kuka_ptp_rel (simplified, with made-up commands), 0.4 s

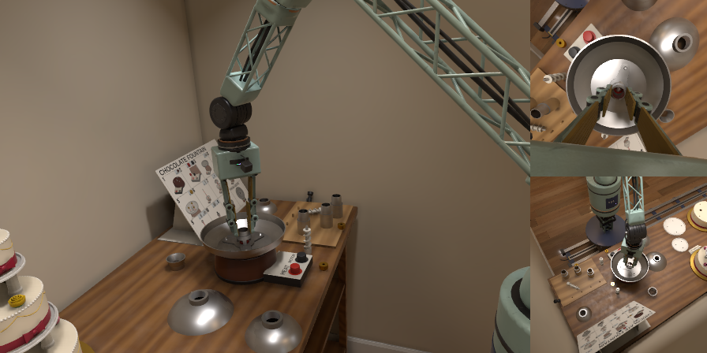R joints 18 41 102 0 37 32, 770 -244 144, 0 0 -100, 77 64 0, 35. Torso joints 103. Camera 286 708 665, 37 -87 -33, -93 -36 -7

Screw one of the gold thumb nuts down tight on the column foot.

PTP_REL {A1 0.00, A2 -0.16, A3 -0.03, A4 0.00, A5 0.18, A6 0.00}
GRIP(46.1)
